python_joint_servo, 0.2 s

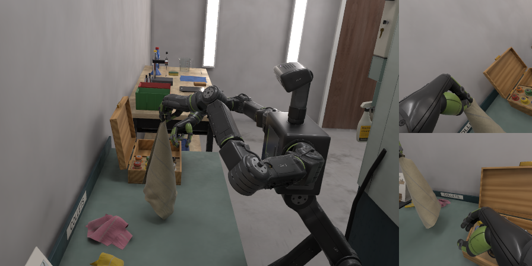R joints 84 77 -78 122 -87 41 -127, 447 -177 191, -4 67 -74, 99 11 4, 26, tips 15 27 125, 23 67 125, 6 67 125, -10 41 66, -22 39 59. L joints 102 43 -64 110 -112 66 -133, 515 67 387, 41 -31 -86, -77 38 -51, 0, tips 14 -43 124, 23 -45 124, 6 -49 126, -10 -43 56, -22 -42 51. Torso joints 399. Base. Camera 484 1286 792, -7 -93 -35, -100 5 7
right.servo_j([1.460, 1.336, -1.355, 2.135, -1.519, 0.710, -2.219])
right.gripper.move(0.026)
right.move_thumb(0.015, 0.027, 0.125)
right.move_index(0.023, 0.067, 0.125)
right.move_middle(0.006, 0.067, 0.125)
right.move_ring(-0.010, 0.041, 0.066)
right.move_little(-0.022, 0.039, 0.059)
left.servo_j([1.782, 0.755, -1.118, 1.928, -1.955, 1.145, -2.316])
left.gripper.move(0.000)
left.move_thumb(0.014, -0.043, 0.124)
left.move_index(0.023, -0.045, 0.124)
left.move_middle(0.006, -0.049, 0.126)
left.move_ring(-0.010, -0.043, 0.056)
left.move_little(-0.022, -0.042, 0.051)
torso.move(0.399)
base.move(0.000, 0.000, 0.000)

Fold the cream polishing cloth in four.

right.move_thumb(0.015, 0.026, 0.125)
right.move_ring(-0.010, 0.041, 0.067)
right.move_little(-0.021, 0.039, 0.059)
left.servo_j([1.782, 0.755, -1.118, 1.928, -1.956, 1.144, -2.316])
left.move_thumb(0.020, -0.074, 0.108)
left.move_index(0.018, -0.032, 0.118)
left.move_middle(0.004, -0.032, 0.115)
